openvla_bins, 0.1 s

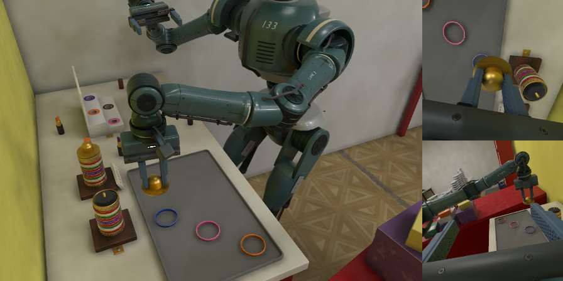R -148 -327 997, 41 59 -69, -91 30 -29, 110. L -122 85 755, -1 81 58, -96 15 -23, 29. Base. Camera 703, 0 -81 -59

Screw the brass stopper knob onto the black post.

128 128 128 128 128 128 255 128 128 128 128 128 128 54 137 128 119
